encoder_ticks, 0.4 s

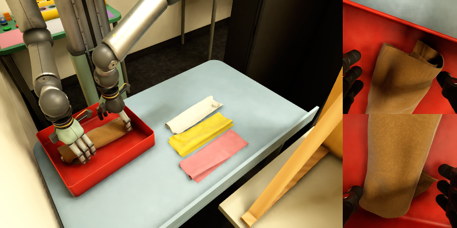R joints -10 -2 11 101 -7 -96 -22, 370 -295 46, -10 0 -99, 95 31 -10, 100, tips 0 -60 145, 23 58 147, 0 58 147, -23 58 147. L joints 62 -13 -114 66 -65 -11 9, 341 -122 51, -12 0 -99, 94 31 -11, 101, tips 0 60 145, 23 -59 147, 0 -59 147, -23 -59 147. Torso joints 919. Base. Camera 984 -319 714, -58 41 -70, 60 80 -2
1930,2029,2177,3199,1969,953,1793,100,0,-60,145,23,58,147,0,58,147,-23,58,147,2756,1900,750,2799,1313,1920,2150,101,0,60,145,23,-59,147,0,-59,147,-23,-59,147,919,0,0,2048

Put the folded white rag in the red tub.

1896,2013,2187,3263,1963,968,1783,104,0,-61,145,23,59,147,0,59,147,-23,59,147,2780,1917,757,2855,1304,1880,2184,104,0,62,145,23,-60,147,0,-60,147,-23,-60,147,919,0,0,2048
